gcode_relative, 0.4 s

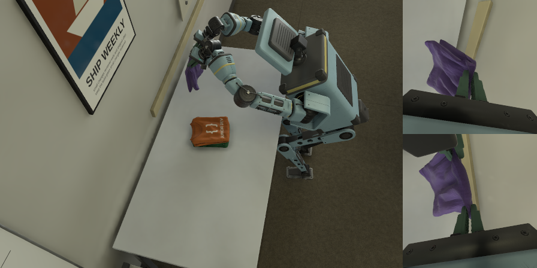R 741 -54 308, 65 25 -72, 74 1 67, 7. L 736 58 308, 67 -4 -74, 74 0 67, 7. Base. Camera 286 1342 1638, 19 -52 -83, -98 -19 -10

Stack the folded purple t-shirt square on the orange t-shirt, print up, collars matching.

T1 G91 G1 X0.0 Y0.0 Z0.0 A0.0 B0.0 C0.0 S6.6
T2 G91 G1 X0.0 Y0.0 Z0.0 A0.0 B0.0 C0.0 S7.0
M100 (base) 1.2 66.0 2.6
